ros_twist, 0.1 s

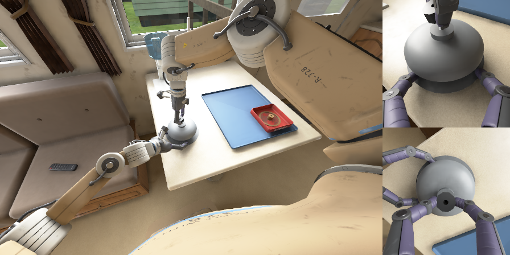R 494 -135 835, 1 0 -100, 82 -58 1, 24, tips 0 -21 145, 0 19 146. L 456 -91 756, 46 -65 -60, -82 -57 -2, 99, tips 0 60 146, 0 -55 146. Base. Head -22 51. Camera 97 -27 1281, 58 -23 -78, -37 -93 0

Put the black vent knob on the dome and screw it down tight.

right_twist: {linear: {x: 0.000, y: 0.000, z: 0.000}, angular: {x: 0.00, y: 0.00, z: 0.00}}
right_gripper: {position: 0.009}
right_thumb: {thumb_x: 0.000, thumb_y: 0.000, thumb_z: 0.000}
right_index: {index_x: 0.000, index_y: 0.011, index_z: 0.016}
left_twist: {linear: {x: 0.000, y: 0.000, z: 0.000}, angular: {x: 0.00, y: 0.00, z: 0.00}}
left_gripper: {position: 0.106}
left_thumb: {thumb_x: 0.000, thumb_y: 0.000, thumb_z: 0.000}
left_index: {index_x: 0.000, index_y: -0.010, index_z: 0.002}
cmd_vel: {linear: {x: 0.000, y: 0.000}, angular: {z: 0.00}}
head: {pan: 0.00, tilt: 0.00}
